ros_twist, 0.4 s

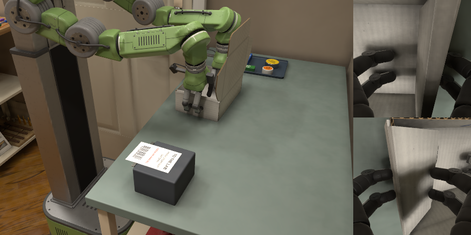R 496 -40 40, 2 30 -95, 9 95 30, 49, tips 18 -33 131, 18 32 131, -18 32 131, -18 -33 130. L 517 148 0, 1 -2 -100, 10 100 -2, 49, tips 18 33 131, 18 -32 131, -18 -32 131, -18 32 131. Base. Camera 775 -931 597, -31 77 -55, 93 38 0

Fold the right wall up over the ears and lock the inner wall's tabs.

right_twist: {linear: {x: 0.001, y: 0.000, z: -0.017}, angular: {x: -0.17, y: 0.02, z: 0.00}}
right_gripper: {position: 0.046}
right_thumb: {thumb_x: 0.000, thumb_y: 0.000, thumb_z: 0.000}
right_index: {index_x: 0.000, index_y: 0.000, index_z: 0.000}
right_middle: {middle_x: 0.000, middle_y: 0.000, middle_z: 0.000}
right_ring: {ring_x: 0.000, ring_y: 0.002, ring_z: 0.003}
left_twist: {linear: {x: 0.000, y: 0.001, z: 0.000}, angular: {x: 0.00, y: 0.00, z: 0.00}}
left_gripper: {position: 0.060}
left_thumb: {thumb_x: 0.000, thumb_y: 0.000, thumb_z: 0.000}
left_index: {index_x: 0.000, index_y: 0.000, index_z: 0.000}
left_middle: {middle_x: 0.000, middle_y: 0.000, middle_z: 0.000}
left_ring: {ring_x: 0.000, ring_y: 0.000, ring_z: 0.000}
cmd_vel: {linear: {x: 0.000, y: 0.000}, angular: {z: 0.000}}
